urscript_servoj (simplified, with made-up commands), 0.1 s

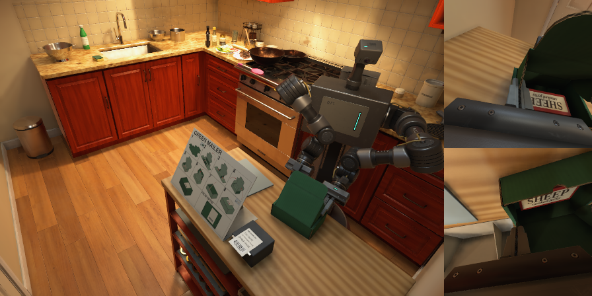R joints 117 -7 -126 113 -74 -26 42, 569 -70 109, 72 -14 -68, 19 98 1, 2. L joints 101 15 -120 119 -61 -66 0, 605 90 95, 88 -17 -45, -19 -98 0, 2. Torso joints 655. Base. Camera 1447 141 924, -69 -43 -58, -55 84 3
right: servoj([2.0449, -0.1303, -2.1943, 1.9794, -1.2906, -0.4545, 0.7340])
right: rq_move(250)
left: servoj([1.7714, 0.2532, -2.0933, 2.0732, -1.0599, -1.1492, -0.0029])
left: rq_move(250)
set_torso([0.655])
set_base([0.000, 0.000, 0.0000])

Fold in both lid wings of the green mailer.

right: servoj([2.0442, -0.1301, -2.1938, 1.9761, -1.2898, -0.4541, 0.7312])
right: rq_move(203)
left: servoj([1.7675, 0.2522, -2.0958, 2.0703, -1.0536, -1.1527, -0.0084])
left: rq_move(255)
